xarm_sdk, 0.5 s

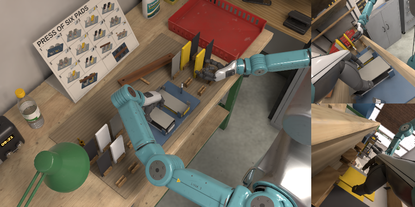R 539 -258 982, 98 1 -18, -1 100 0, 39, tips 16 10 125, 15 84 126, 6 43 74. L 555 43 977, -15 -2 -99, 1 100 -2, 33, tips 16 -13 124, 15 -79 125, 7 -44 67. Base. Camera 114 597 2107, 35 -43 -83, -79 -62 0
right.set_servo_cartesian([539.2, -258.1, 981.5, -179.7, 79.5, -179.0])
right.set_gripper_position(344)
right.move_thumb(15.7, 9.8, 124.6)
right.move_index(15.3, 84.0, 125.7)
right.move_middle(6.1, 43.4, 74.1)
left.set_servo_cartesian([555.4, 42.7, 977.3, -178.8, -8.6, 179.3])
left.set_gripper_position(295)
left.move_thumb(15.6, -13.3, 124.1)
left.move_index(15.2, -79.5, 125.5)
left.move_middle(6.5, -43.9, 67.2)
base.move(0.0, 0.0, 0.0)

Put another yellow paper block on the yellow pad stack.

right.set_servo_cartesian([556.6, -260.2, 980.2, -181.3, 79.1, -180.3])
right.set_gripper_position(349)
right.move_thumb(15.7, 9.9, 124.7)
right.move_index(15.4, 83.3, 125.7)
right.move_middle(6.1, 43.4, 74.2)
left.set_servo_cartesian([556.0, 43.1, 947.0, -178.7, -8.2, 179.2])
left.set_gripper_position(163)
left.move_thumb(15.6, -18.3, 123.7)
left.move_index(15.4, -74.7, 125.2)
left.move_middle(6.5, -43.9, 67.1)
base.move(0.1, -0.2, 0.0)
